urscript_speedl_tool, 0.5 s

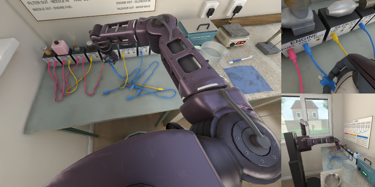R -196 454 448, -49 86 -13, 68 48 55, 1, tips 14 30 89, 16 49 91, 5 37 53, -8 36 47, -18 35 43. Base. Head -19 62. Camera 529, 0 88 47, 100 0 0

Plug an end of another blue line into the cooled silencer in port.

speedl(in_tool([-0.007, 0.145, -0.061, -0.12, 0.37, 0.66]), a=5)
rq_move(255)
set_thumb([0.003, -0.001, 0.000])
set_index([0.000, 0.000, 0.000])
set_middle([0.000, 0.000, 0.000])
set_ring([0.000, 0.000, 0.000])
set_little([0.000, 0.000, 0.000])
set_base([0.000, 0.000, 0.000])
set_head([0.00, 0.00])
